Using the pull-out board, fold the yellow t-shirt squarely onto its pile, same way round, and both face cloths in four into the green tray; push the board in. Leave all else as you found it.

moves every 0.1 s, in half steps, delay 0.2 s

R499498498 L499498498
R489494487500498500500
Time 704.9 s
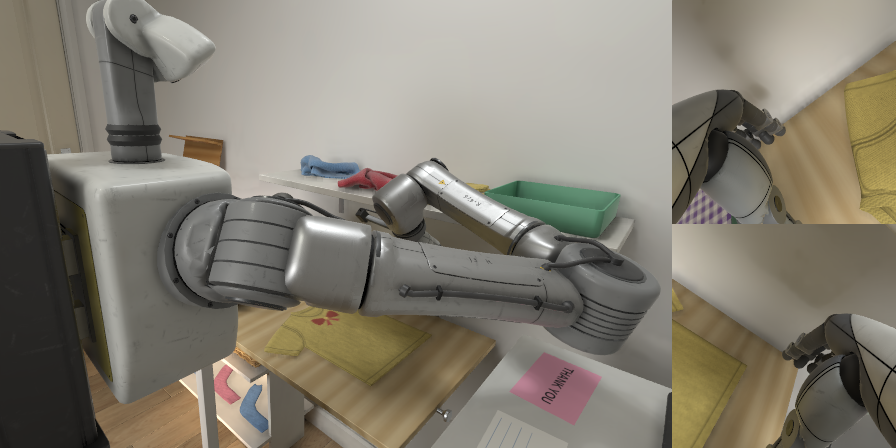C516 R546590442500600500570500572104t509490633i525612635m507613635r489613631e577551352 L488619528500600500430500428104t509510633i525388635m507387635r489387631e391607496

R473486470500496500500
R462480457500494500500 L498498499
R459476452500494500500
R459478452500494500500
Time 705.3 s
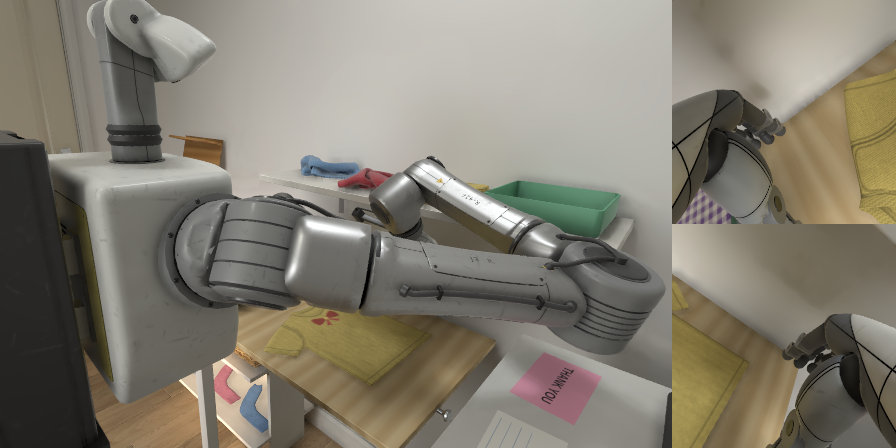C516 R543589438500600500568500573104t509490633i525612635m507613635r489613631e577550350 L488619528500600500430500428104t509510633i525388635m507387635r489387631e391607496

R459478452500494500500
R460476456498494499500
R463470459498494501500
R467460467499492502500
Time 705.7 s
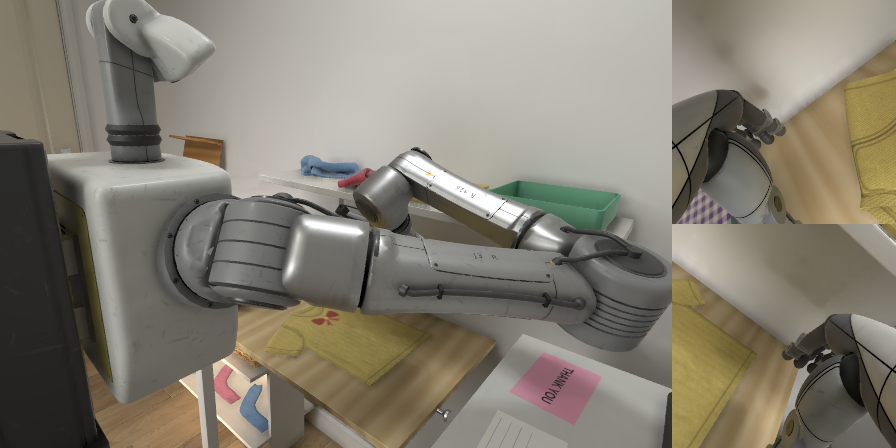C516 R535584429500600501565499576104t509490633i525612635m507613635r489613631e578546347 L488619528500600500430500428104t509510633i525388635m507387635r489387631e391607496

R474450475500492500500
R480440482498490499500
R483432487498490501500
R486428490499490502500
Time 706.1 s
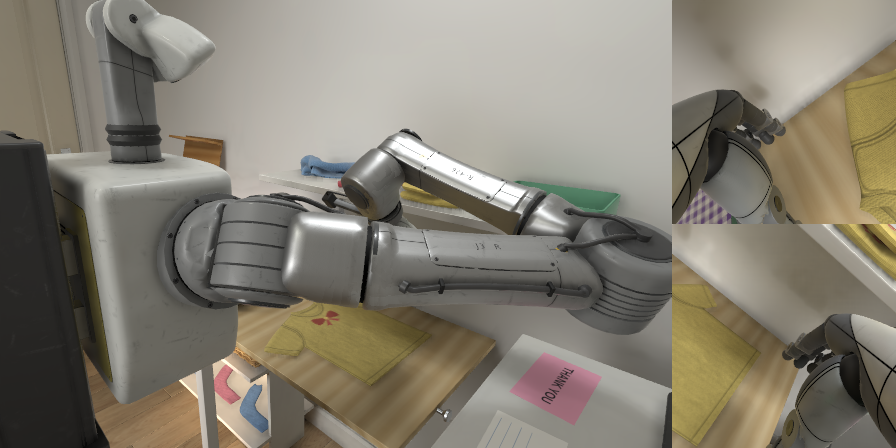C516 R529576422501600501561499579104t509490633i525612635m507613635r489613631e578541346 L488619528500600500430500428104t509510633i525388635m507387635r489387631e391607496

R486428490500490500500
R486428490500488500500
R484428492500490500500e496442493
R486430490500490500500e493442488
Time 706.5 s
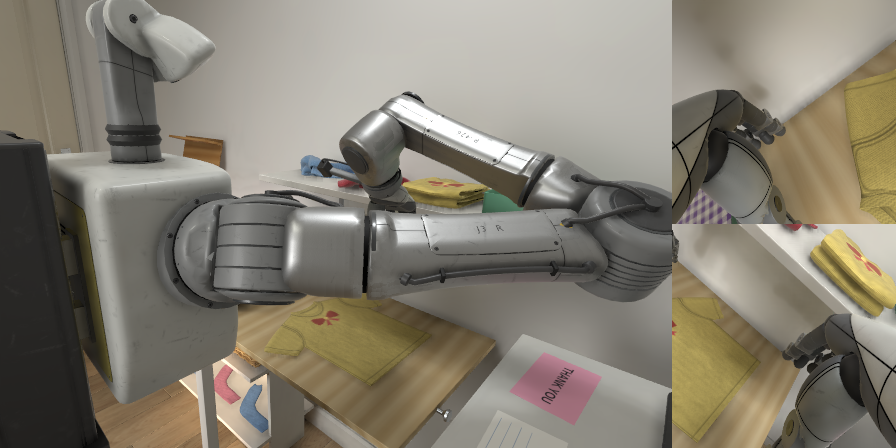C516 R526561420500600500555499584104t509490633i525612635m507613635r489613631e578531346 L488619528500600500430500428104t509510633i525388635m507387635r489387631e391607496

R484428490500490500500
R486428490499490502500
R486428490499490502500
R486430490500490500500e491458496
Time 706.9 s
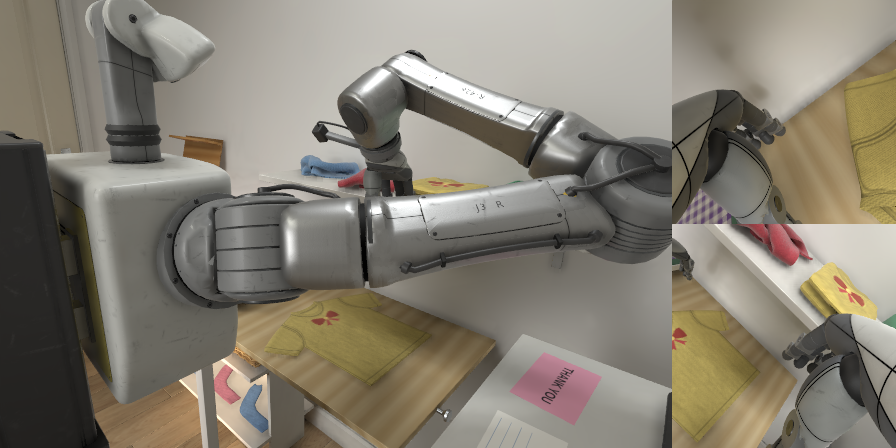C516 R523547419500600501548499588104t509490633i525612635m507613635r489613631e577520345 L488619528500600500430500428104t509510633i525388635m507387635r489387631e391607496

R484430490498488499500e487446486
R487446493e490460489
R493474496500496500500
hold
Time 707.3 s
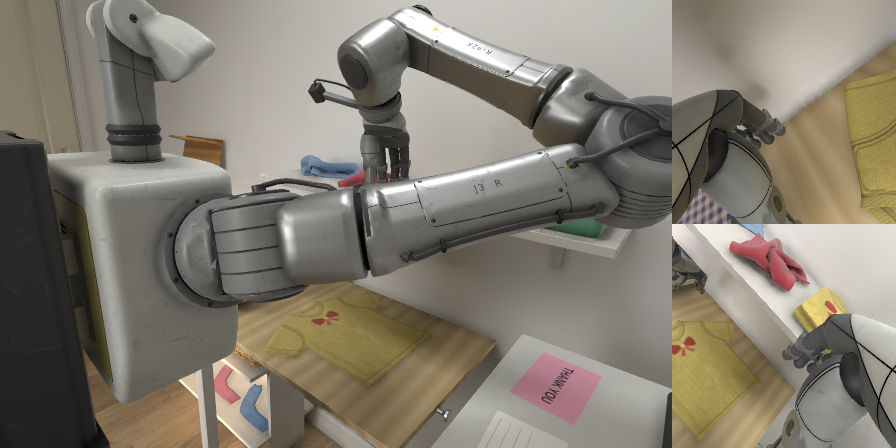C516 R521532417500600500542500591104t509490633i525612635m507613635r489613631e575511344 L488619528500600500430500428104t509510633i525388635m507387635r489387631e391607496

R501500498
hold
R502478492502496499500
R506448483507490498500
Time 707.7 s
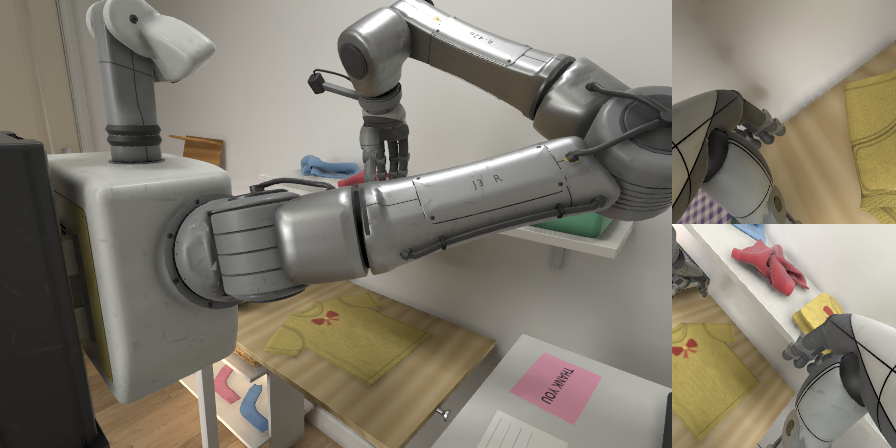C516 R520531417500600500541500591104t509490633i525612635m507613635r489613631e574508343 L488619528500600500430500428104t509510633i525388635m507387635r489387631e392607496

R513426474511486499500
R516420471511484499500
R515420473511482499500
R515420475511482499500
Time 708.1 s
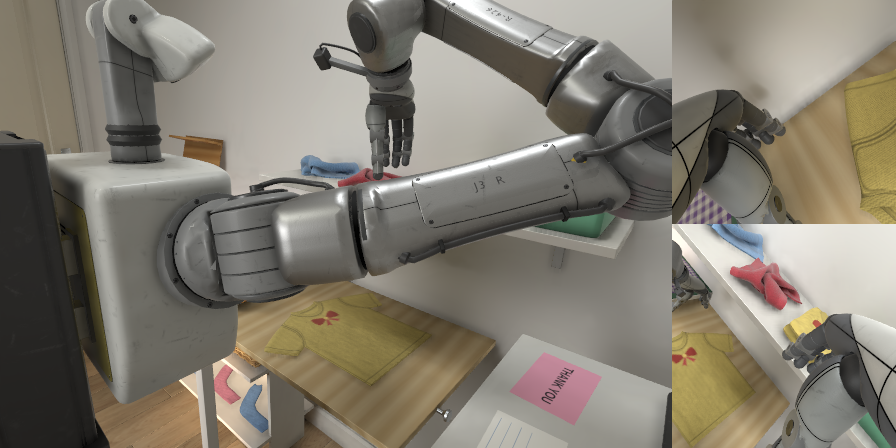C516 R522520414501600505534495594104t509490633i525612635m507613635r489613631e574507338 L488619528500600500430500428104t509510633i525388635m507387635r489387631e391607496

R514422477509482498500
R515420475509484498500
R513420474511484497500
R513420474511484497500
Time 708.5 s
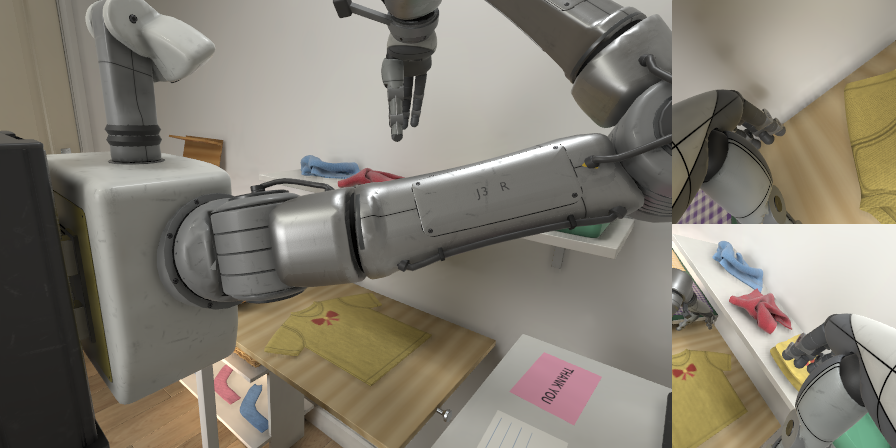C516 R526504409501599512521488597104t509490633i525612635m507613635r489613631e572506331 L488619528500600500430500428104t509510633i525388635m507387635r489387631e391607496

R513422474511482499500
R515422475509482498500e496488499
R515422475509484496500
R513420474509484496500
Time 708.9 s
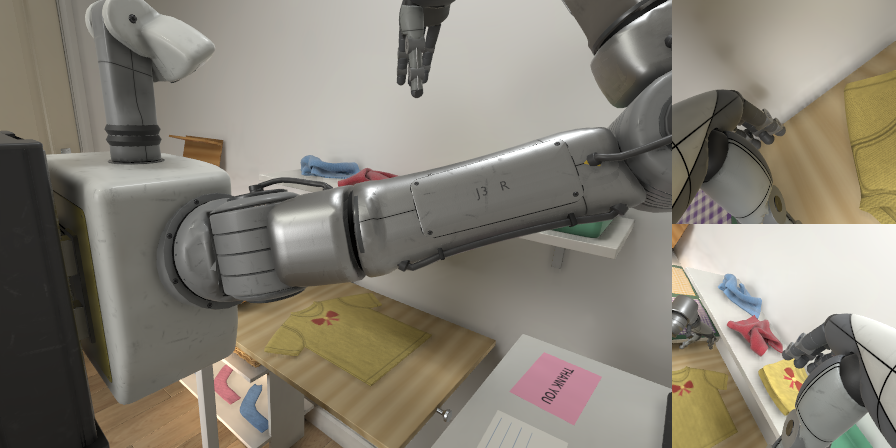C516 R529487404500598520509480598104t509490633i525612635m507613635r489613631e571505330 L488619528500600500430500428104t509510633i525388635m507387635r489387631e391607496

R507440481509488498500
R502472492504494499500
hold
R498500499
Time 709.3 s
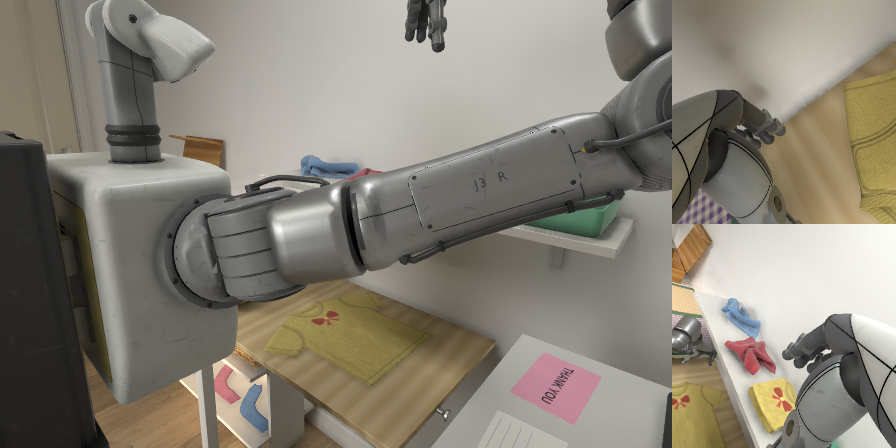C516 R532473400499597526499474596104t509490633i525612635m507613635r489613631e570501331 L488619528500600500430500428104t509510633i525388635m507387635r489387631e392607496

hold
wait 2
R494498498
hold
hold
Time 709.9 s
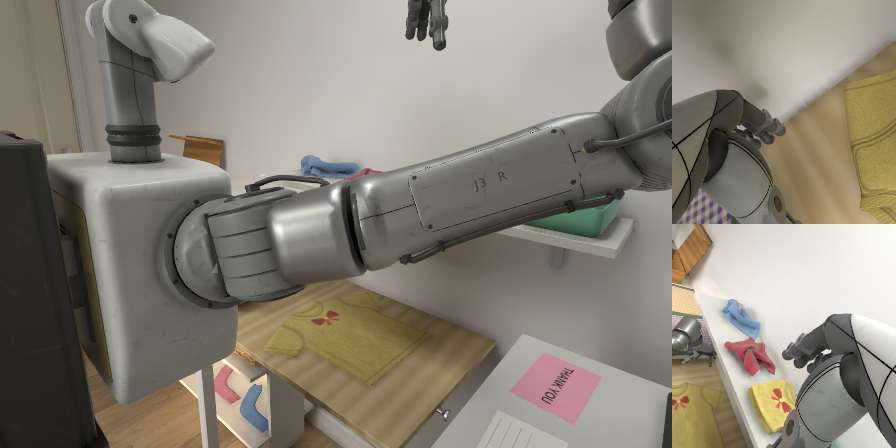C516 R532473400500597526499474597104t509490633i525612635m507613635r489613631e570501331 L488619528500600500430500428104t509510633i525388635m507387635r489387631e392607496

hold
B499500500
B490502500
B476505500
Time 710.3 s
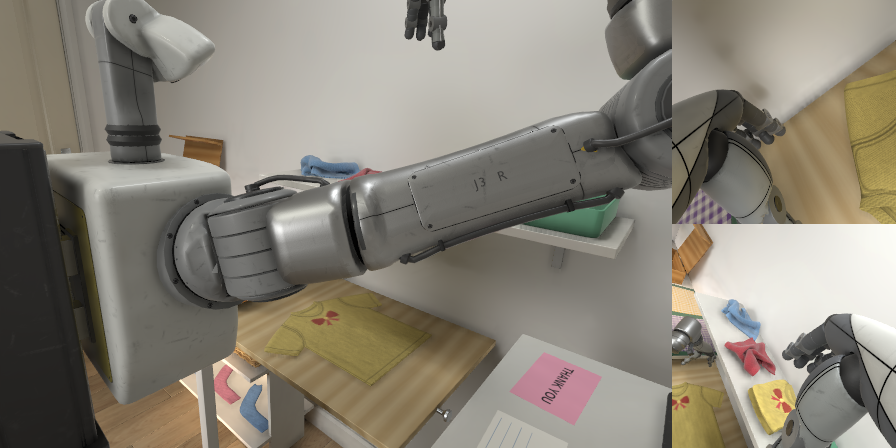C516 R532473400500597526499474597104t509490633i525612635m507613635r489613631e570500331 L488619528500600500430500428104t509510633i525388635m507387635r489387631e392607496

B460509500
B449511500
B443512500
B445511500
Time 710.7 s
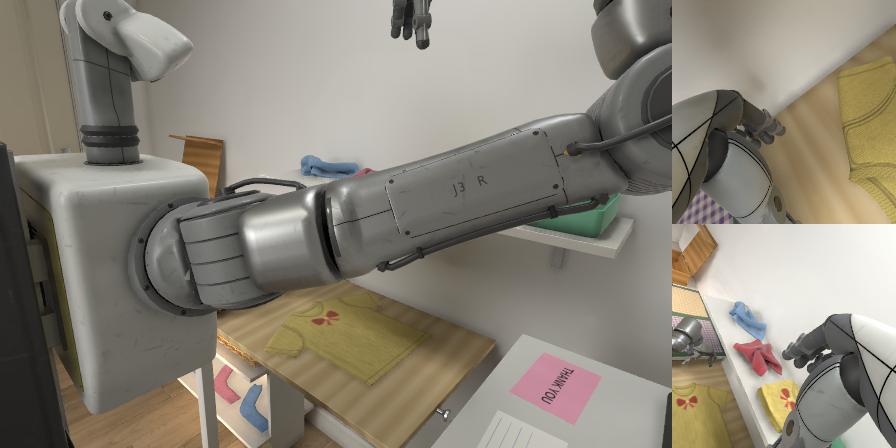C516 R523474394499597526499474597104t509490633i525612635m507613635r489613631e563500326 L478619522499600500430499428104t509510633i525388635m507387635r489387631e384607491

B453510500
R509502506 B465507501
B481504501
hold
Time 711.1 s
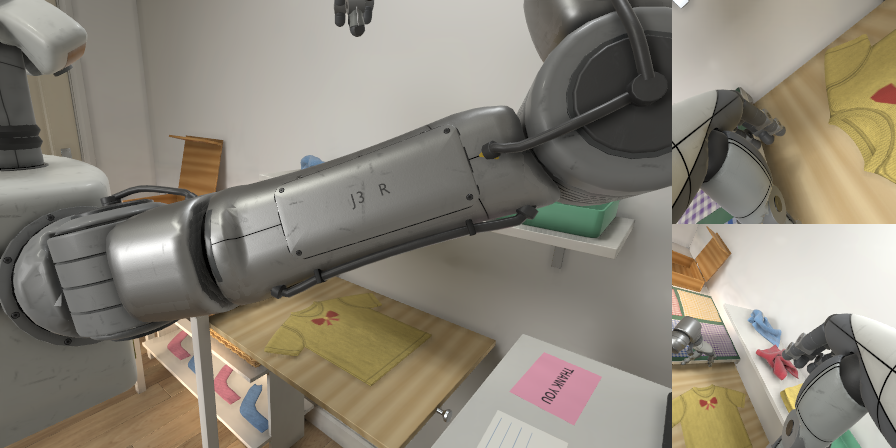C516 R503473380500596526498474596104t509490633i525612635m507613635r489613631e544500313 L459619509500600500430500428104t509510633i525388635m507387635r489387631e365607479

hold
hold
hold
hold
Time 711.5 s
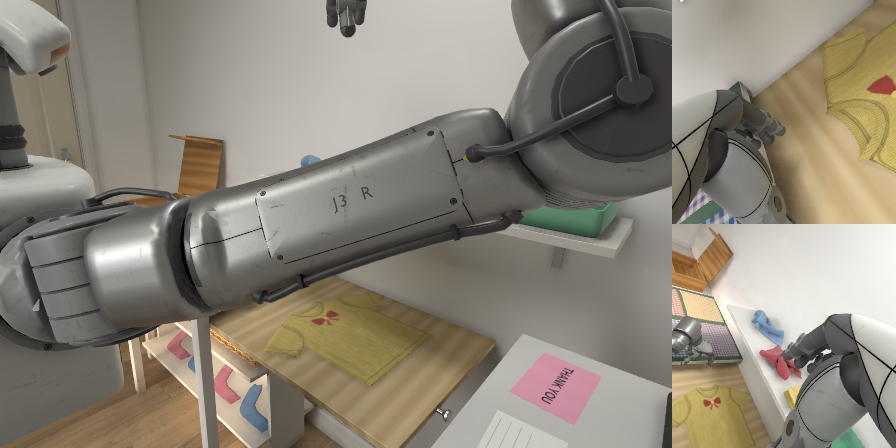C516 R502474380499597526498474597104t509490633i525612635m507613635r489613631e540501311 L458620508500600500430499428104t509510633i525388635m507387635r489387631e361607476

hold
hold
hold
hold
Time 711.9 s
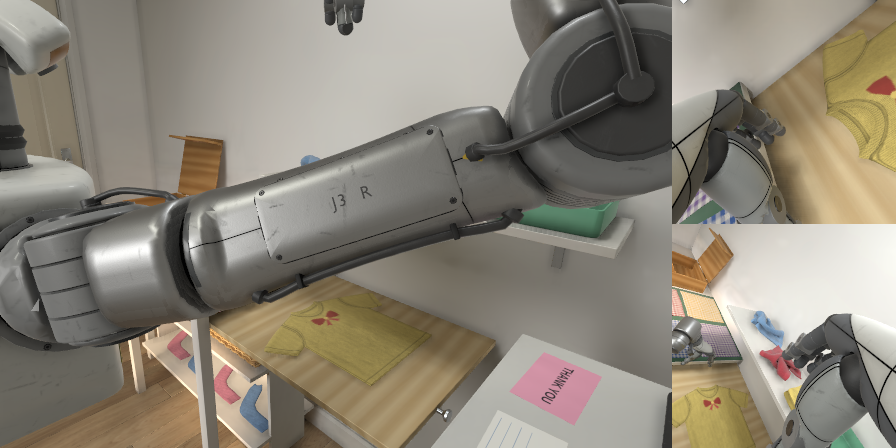C516 R501473379500597526498474596104t509490633i525612635m507613635r489613631e540500311 L457619508500600500430500428104t509510633i525388635m507387635r489387631e361607476

hold
hold
R496488499e501490502 L498488499e502488501
R498470499e501474502 L498470499e502472501
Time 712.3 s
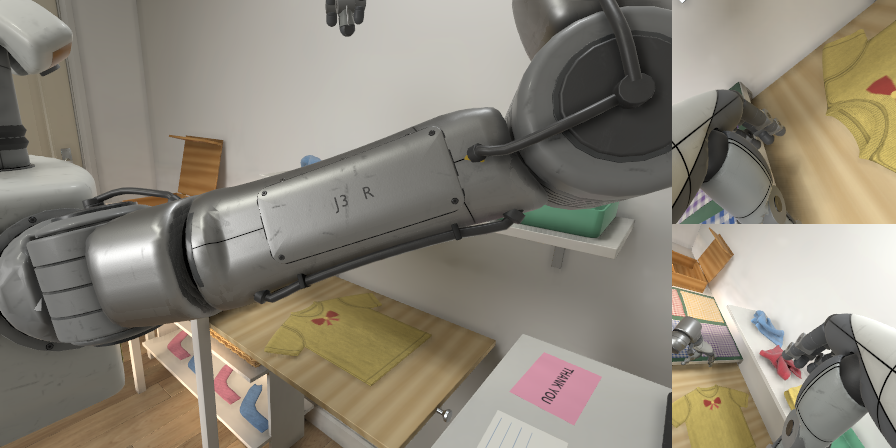C516 R501473380500597526498474597104t509490633i525612635m507613635r489613631e540500311 L457619508500600500430500428104t509510633i525388635m507387635r489387631e361607476

R498454499e501458504 L498454499e504458501
R497446497e500452506 L498444499e505452503
R497444497e498450506 L498444499e505450503
R496448499e499452504 L498448499e503452503
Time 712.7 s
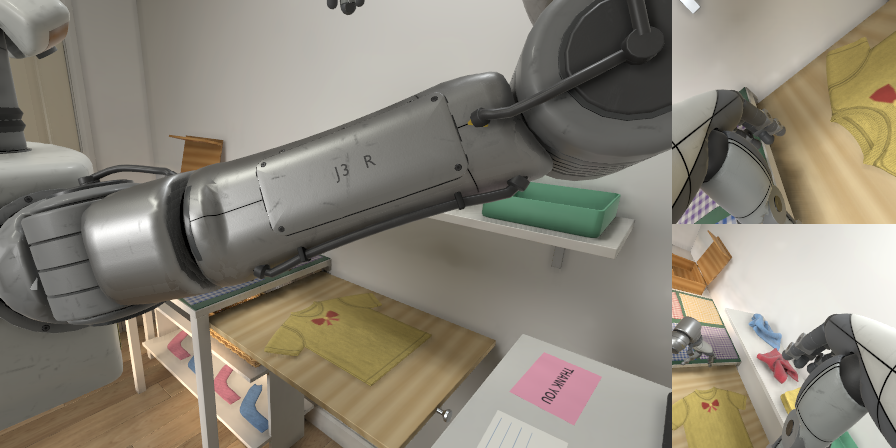C516 R502466380500597526498474597104t509490633i525612635m507613635r489613631e540495311 L457613508500600500430500428104t509510633i525388635m507387635r489387631e361602476

R496456499e502460501 L499456498e502456501
R496468499e503468495 L499468498e499460496
hold
hold
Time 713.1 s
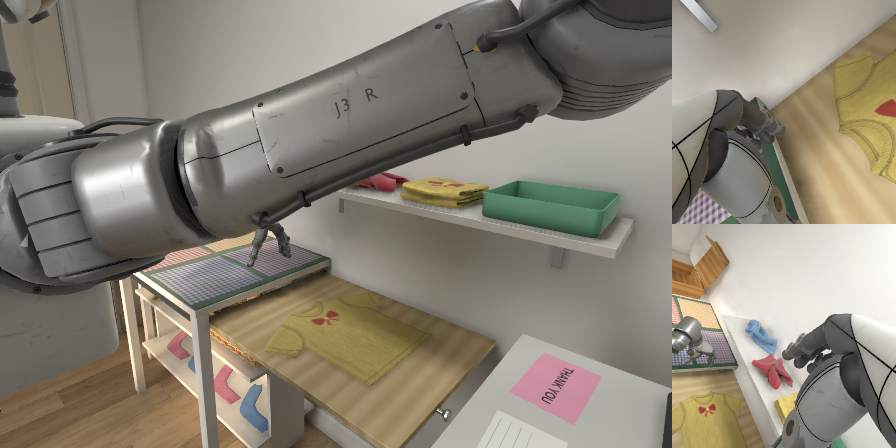C516 R501456380500597526498474597104t509490633i525612635m507613635r489613631e540485312 L457602508500600500431500428104t509510633i525388635m507387635r489387631e361592477

hold
hold
hold
R505530514498506499500t500501500r500499500 L501502496r500501500
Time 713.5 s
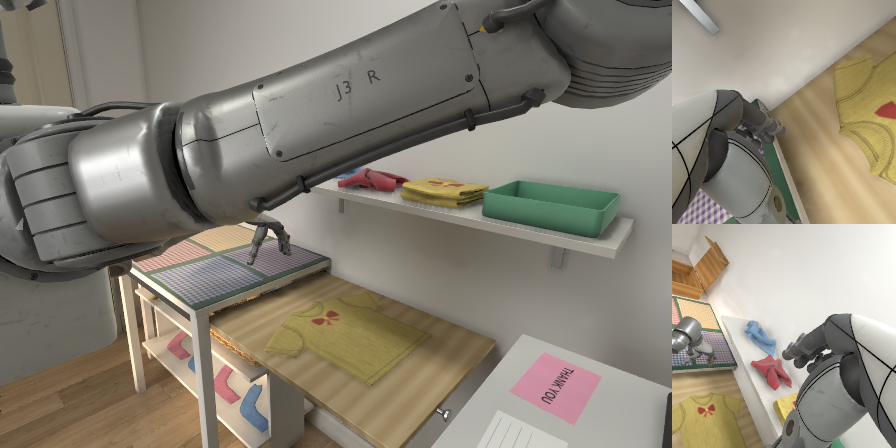C516 R501456380500597526498474597104t509490633i525612635m507613635r489613631e540483311 L457602508500600500430500428104t509510633i525388635m507387635r489387631e361590476

R513562528496510501500t500506502i500497501m500498500r500498500 L504508491t500493502i500504501m500502500r500503500
R520580536493512502500t500502500i500499500m500499500r500499500 L509512490t500499500i500501500m500501500r500501500
R520580536493514502500t500505501i500498500m500499500r500498500 L509512490t500496501i500502501m500502500r500503500
R518580536494514500500t500512502i500495501m500497500 L507510487t500484502i500508502m500506500r500502500
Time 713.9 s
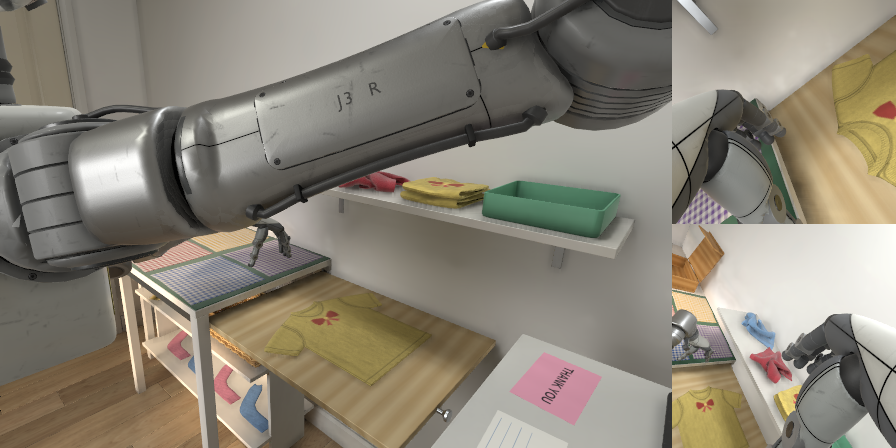C516 R503464383500597524503476597102t509493634i525611635m507612635r489612631e541486310 L458603507500600500431500428101t509507634i525390636m507388635r489389631e361590475

R516578535494512500500t500500499i500502499r500497500 L505510487t500498500i500503500m500503500r500503500
R516578535493512502500t499499499i500506498m500499500r500498500 L507510489t499499500i500501500
R518578536493514502500t499507500i500502499m500497500r500498500 L509512490500498500500t499491500i500505500m500503500r500503500
R517578537494514500500t500498500i501506498m500498500 L509512490t500502499i500500499m500502500
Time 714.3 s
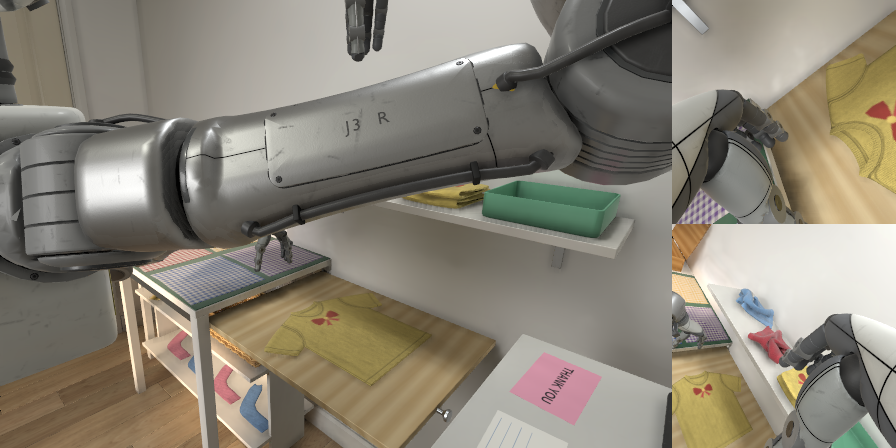C516 R508481391501598519512481597091t510499634i524603637m506609635r489609631e543494308 L460606505500600500430500428090t510500635i525395636m506393635r489392631e363592474

R517578537496514501500t500497499i501504498m500497500r500498500 L507512489t499499500i500501500m500502500r500503500
R515578537496512501500i501505498 L507510489t499487500i499508501m500507500
R516578535494512500500t500500499i500504498m500498500r500498500 L507510489t500502499i500501500m500503500r500502500
R518578536494514500500 L507510489t499499499i500501500m500502500
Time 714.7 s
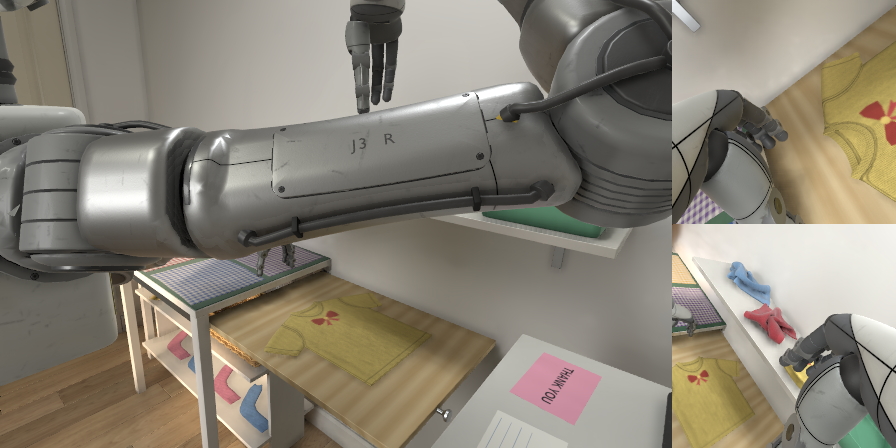C516 R512498399501599514522486596092t510497634i525603637m506606635r489607631e544500308 L462609503500600500431500427086t511498635i525396636m506395635r489395631e364593472

R518578536494514500500t500502500i500505498m500498500r500498500 L507512489t499509498i501494499r500501500
R518580536494514500500t500507501i500506498m500498500r500498500 L507512487i500497499r500502500
R518578536496512501500t501517501i500501500m500495500r500498500 L507512487t500495500i500502500m500503500r500503500
R518578536495512503500t500499500i501506498m500498500 L507510489t500499500i500499500m500501500r500501500
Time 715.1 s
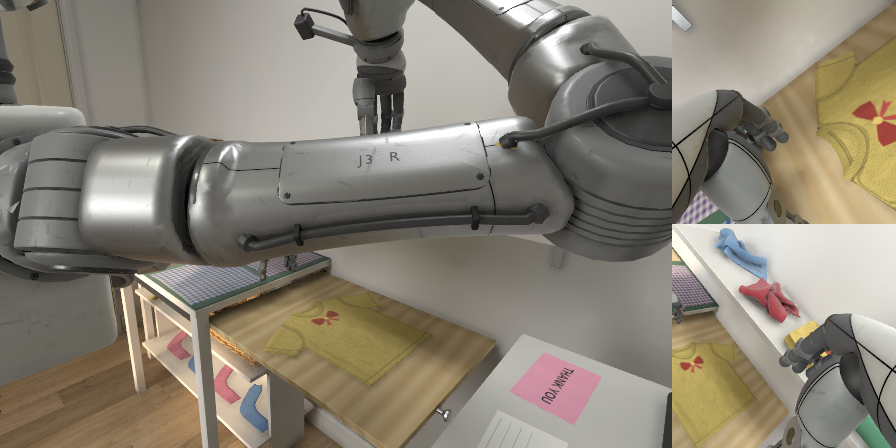C516 R516515406502600509531491594089t510499633i524603637m506604635r489605631e546506311 L464611501500600500431500428083t511497634i525397636m506398635r489396631e365595471

R518578536494514500500t499495499i501503498m500499500r500498500 L506510491t500499500i500502500m500502500r500503500
R517578537494514500500t499493499i500499498r500498500 L507512489501498498500i500502499
R517576537494514500500t500504500i500503499m500499500 L507512489t500499500m500503500r500504500
R516578535496512501500t501519500i500499500m500494500r500499500 L507512489i500504500r500502500
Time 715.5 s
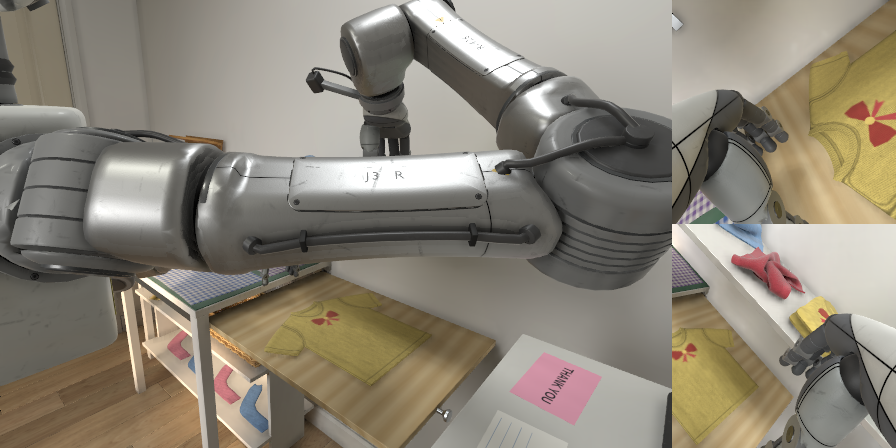C516 R521532414501600504540496591085t511502634i525603637m506601635r489603631e547513316 L466614499500600500431500427080t511496634i525399636m506401635r489400631e367596469

R514578533496512499500t500501500i500503499m500497500r500497500 L507510489t500493500m500502500r500503500
R511578528498512499500t499496500i500498499m500498500r500496500 L507510487t500500499i500502500
R508578525498510499500t499494500i500496499m500498500r500495500 L507510487t500498500i500503500m500503500r500503500
R507578522500510500500i500492499 L507512489t500493500i500505500m500504500
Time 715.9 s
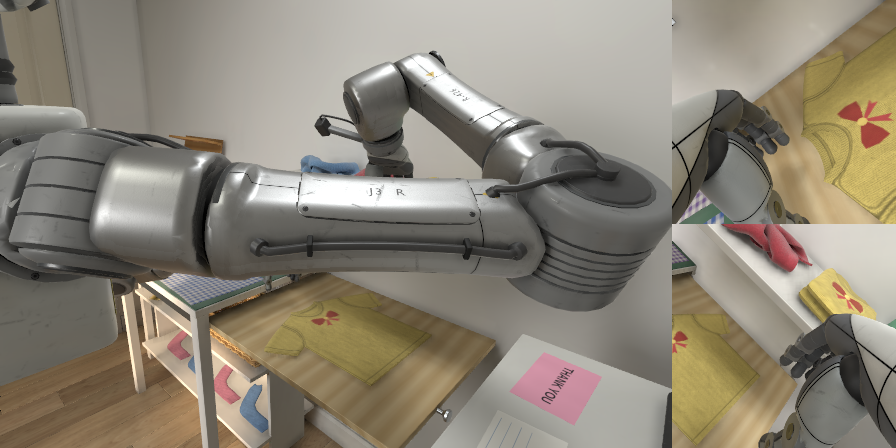C516 R524548421500600500549500587076t512509634i525605636m506597635r489600631e548521322 L468616497500600500432500427073t512492634i525403636m506403635r489403631e368597467

R505576520500508500500t500504500i500499500 L507512489t500499500i500501500m500501500
R503578519502508501500t501519499i500494501m500494500r500498500 L507512489t500501500i501500500m500501500r500502500
R505578520502508499500t500501500i500497500m500497500r500497500 L507512489t500493500i500505500m500503500r500503500
R505578520501510498500t500498500i500494500m500496500r500495500 L507512489t500499500i500501500m500501500r500501500
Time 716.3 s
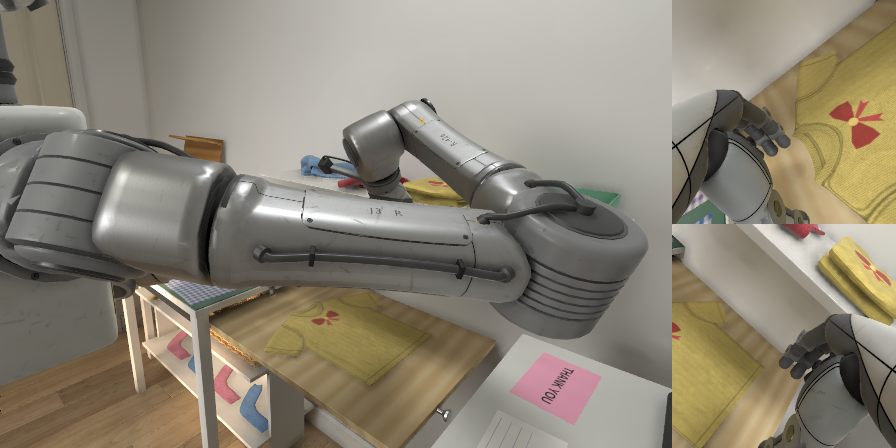C516 R526565426499600499554501584073t512508634i525600636m506595635r489596631e548529326 L469619494500600500432500427068t512490634i525406636m506406635r489405631e369599466

R505578520501510498500t500497500i500494499m500496500r500495500 L509510490500498500500t500499500i500503500m500503500r500503500
R503576521501508498500t500502500i500497500r500495500e489552520 L509510490
R503578519500508500500t501504500i500497500m500496500r500495500 L507512487t500499500i500501500r500501500
R504578517500508500500t501504500i500495500m500497500 L507512489r500502500
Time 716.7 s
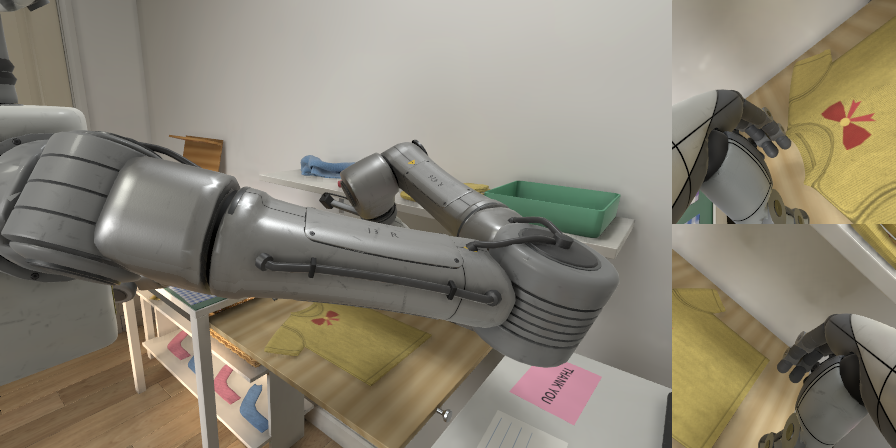C516 R528582430500600500560500580062t512512634i525591635m506589635r489590631e546538329 L471622493500600500432500426063t512488634i525409636m506409635r489409631e370600464

R504578516502508499500i500496500m500497500r500497500 L507512489t500491500i500505500m500502500r500503500
R503576513502506499500i500496500 L507510489t500499500i500501500r500501500
R503574511500504500500t500509499i500496499m500497499 L507512487t500499500i500504500m500504500r500503500
R502574509500504500500t500501500i500499500m500499500r500499500 L507510487t500494499i500504499
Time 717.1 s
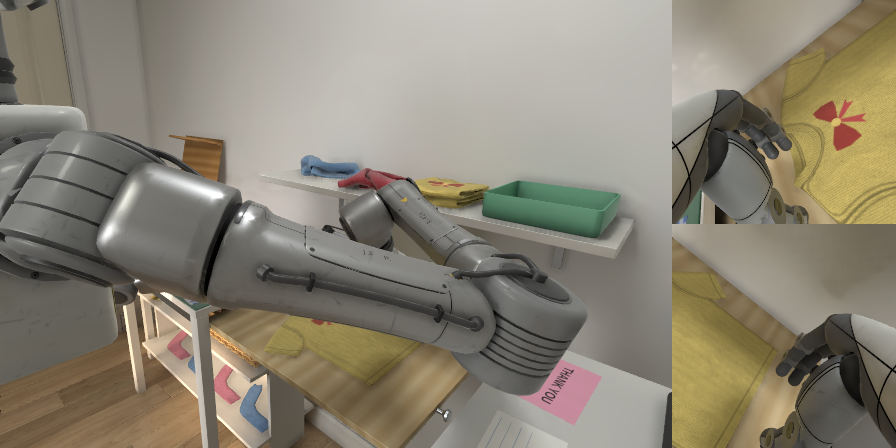C516 R529598434500600500564500577054t513516634i525587636m506585635r489586631e544548332 L473625490500600500432500426056t513483634i525412636m506411635r489412631e372601462

R502574507t500503500i500497500m500498500r500499500e483546504 L507510489t500499500i500501500m500501500r500501500
R501574504502502499500t500498500i500499500m500500501 L507510489t500499500i500501500m500501500r500502500
R501574504502502499500m500499500r500499500 L507512489t500493499i500506500m500504499r500503500
R501576504501504498500r500499500 L509512490t500499500i500501500m500502500r500501500
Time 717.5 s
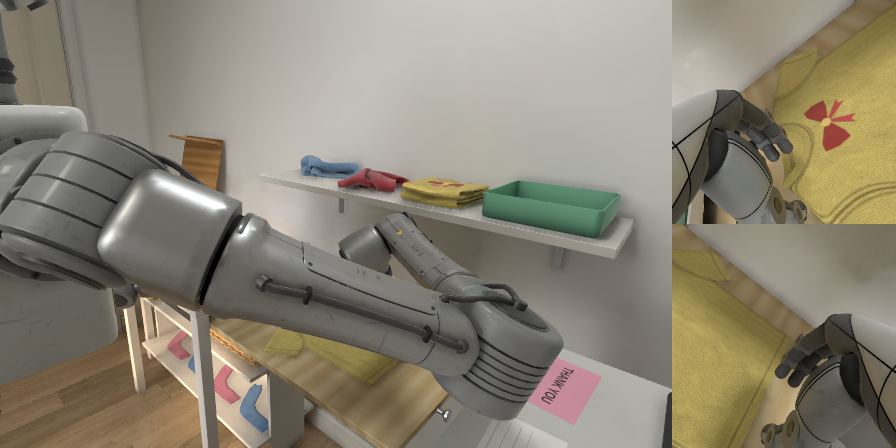C516 R530614436500600500566501575047t514520634i524583635m506583635r489585631e541556333 L475627488500600500432500426051t513482634i525415635m506414635r489413631e373602461

R503570505 L507510489500498500500t500498500i500502500m500501500r500502500
R501542502 L504506493t499503500i500499500m500501500
R500514500
Lt500502500
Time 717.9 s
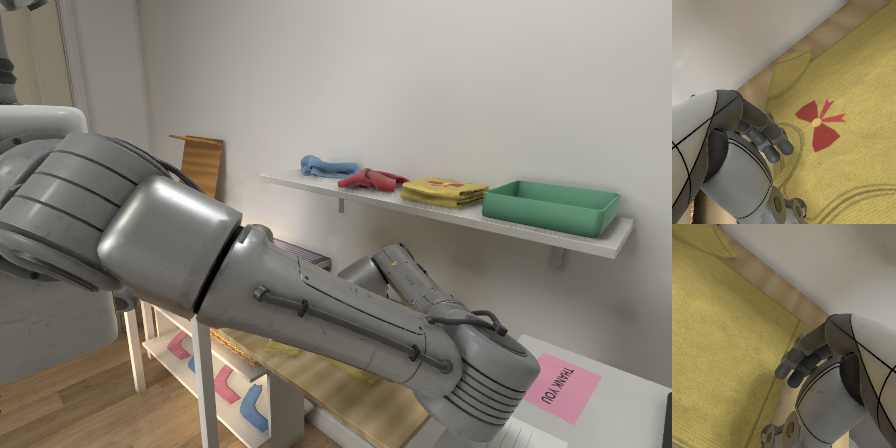C516 R531630437500600499567500574048t513519634i524583635m506583635r489584631e537564334 L477630486500600500433500426046t514479634i525418635m506416635r489416631e375603459

hold
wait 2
L498496499
R500496500
hold
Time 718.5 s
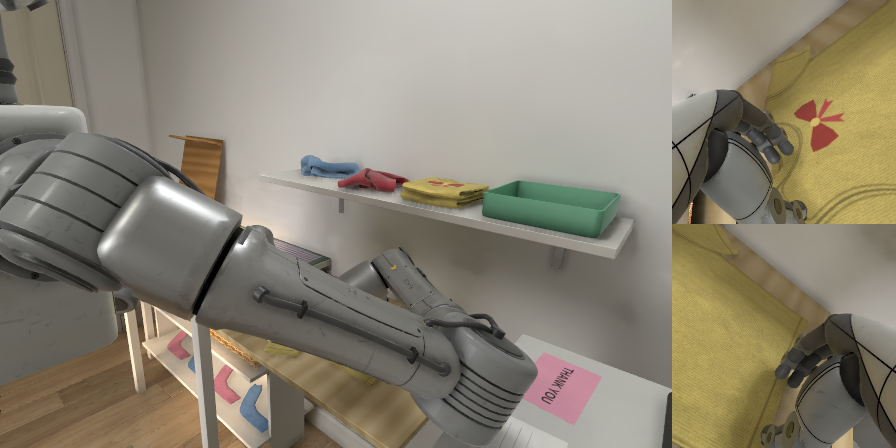C516 R531630437500600500567500574048t513519634i524583635m506583635r489584631e537565334 L477630486500600500433500426047t513481634i525417635m506417635r489417631e375603458

hold
hold
R496522499 L498522499
R494542498 L498542499e491504496
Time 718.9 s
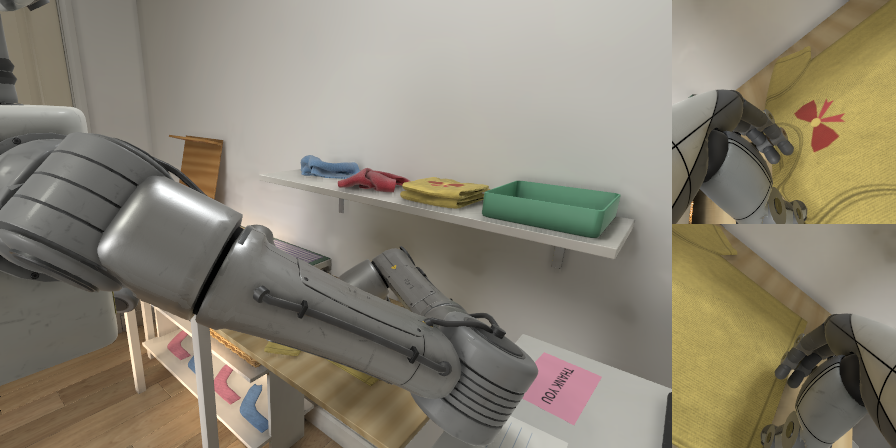C516 R531630437500600500567500574048t513519634i524583635m506583635r489584631e537565334 L477630486500600500433500426047t513481634i525417635m506417635r489417631e375603458

R494538498 L498538499
R498518499 L498518499
R501510498 L498510499
R499508498 L498508499
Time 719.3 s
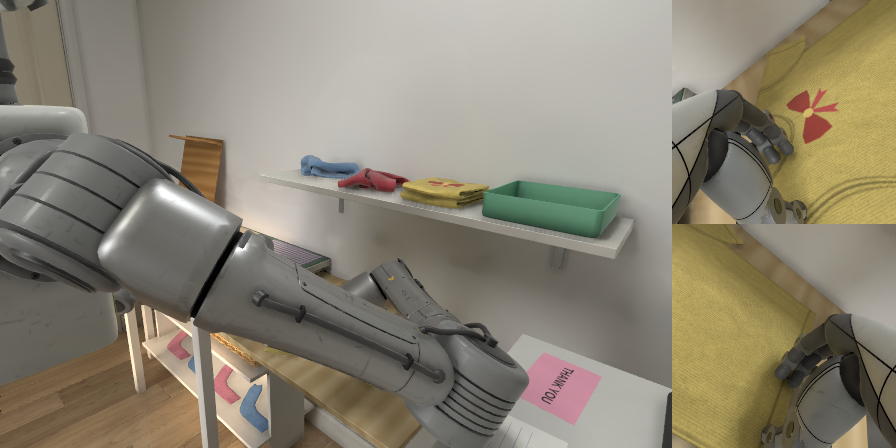C516 R530637437500600500567500574048t513519634i524583635m506583635r489584631e535568335 L477636486500600500433500426047t513481634i525417635m506417635r489417631e374604458

L498506499
hold
hold
hold
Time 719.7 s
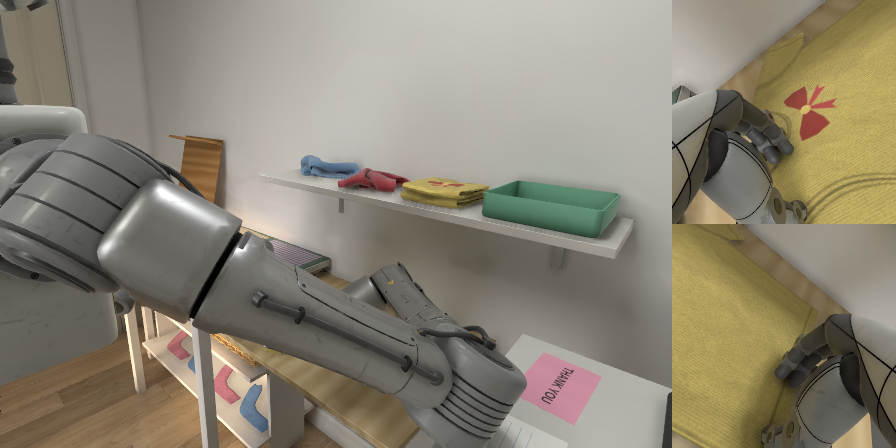C516 R530638437500600500567500574048t513519634i524583635m506583635r489584631e535569335 L477638486500600500433500426047t513481634i525417635m506417635r489417631e373604457

R498502499 L499500498
Rt500501500i500499500m500499500r500498500 L498502499t500499500i500502500m500501500r500502500
R498502499t501504500i500496500m500495500r500495500 L498502499t501496500i500505500m500504500r500505500
hold
Rt501504500i500496500m500496500r500495500 Lt501496500i500505500m500504500r500505500
Rt501503500i500496500m500496500r500495500 Lt500497500i500505500m500504500r500505500
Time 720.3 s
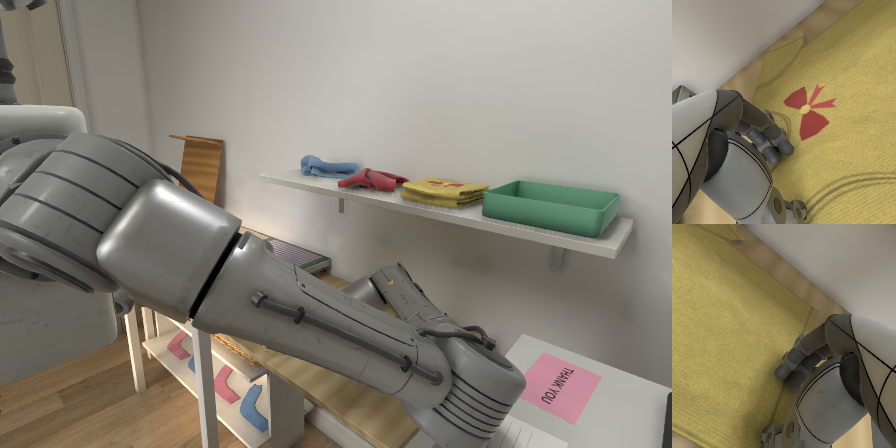C516 R530638437501600500567500574045t514520634i524582635m506581635r489581631e535569335 L477638486500600500433500426045t514480634i525419635m506419635r489419631e373604457

Rt501503500i500496500m500496500r500495500 Lt500497500i500505500m500504500r500505500
Rt501503500i500496500m500496500r500495500 Lt500497500i500505500m500504500r500505500
Rt501504500i500496500m500496500r500495500 Lt500497500i500505500m500504500r500505500
Ri500496500m500496500r500495500 Lt500497500i500505500m500504500r500505500
